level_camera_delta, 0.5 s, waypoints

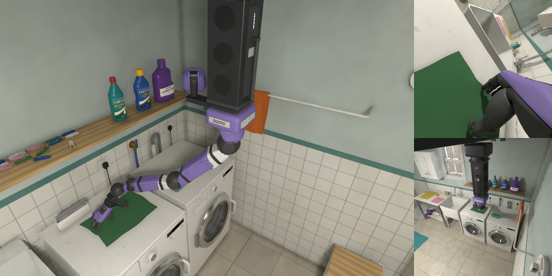R -583 1149 975, -21 96 21, -60 4 -80, 70, tips 15 5 122, 21 90 123, 4 90 123, -13 91 119, -28 91 104. Base. Camera 2027, 0 51 86, 100 0 0

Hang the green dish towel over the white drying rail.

R500516500500500500501t500499499i500501500m499500500r500500500l500499500 B500500500
